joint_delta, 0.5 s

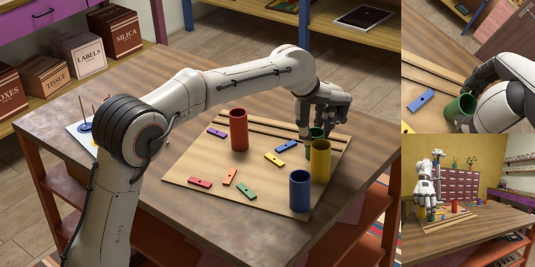R joints 12 20 85 -8 45 -20, 738 -120 78, -1 0 -100, 99 -12 0, 38, tips 22 37 176, 34 97 178, 9 97 178, -14 59 80, -31 59 73. Torso joints 351. Base. Camera -312 -599 902, 64 51 -57, 57 -82 -10

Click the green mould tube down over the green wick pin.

R497492478485536498485t503533489i497483495m499482493r500502500l500501499 B500500500
